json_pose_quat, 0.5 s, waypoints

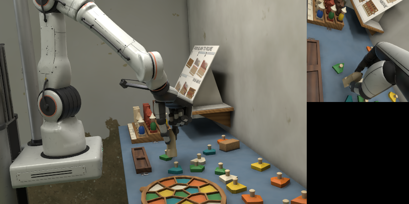R 434 -74 103, 1 -1 -100, 64 77 0, 12, tips 21 42 176, 22 89 178, 9 62 92, -14 58 82, -31 58 74. Base. Camera 248 -1261 433, 11 98 -17, 99 -12 -8
{"arm": {"position": [0.434, -0.074, 0.103], "rotation": [0.006, 0.342, 0.940, -0.001], "gripper": 0.012, "thumb": [0.021, 0.042, 0.176], "index": [0.022, 0.089, 0.178], "middle": [0.009, 0.062, 0.092], "ring": [-0.014, 0.058, 0.082], "little": [-0.031, 0.058, 0.074]}, "base": [0.000, 0.000, 0.000]}

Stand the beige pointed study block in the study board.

{"arm": {"position": [0.422, 0.012, 0.183], "rotation": [0.004, 0.220, 0.976, 0.001], "gripper": 0.000, "thumb": [0.023, 0.061, 0.170], "index": [0.025, 0.069, 0.172], "middle": [0.009, 0.064, 0.089], "ring": [-0.015, 0.060, 0.080], "little": [-0.030, 0.059, 0.073]}}
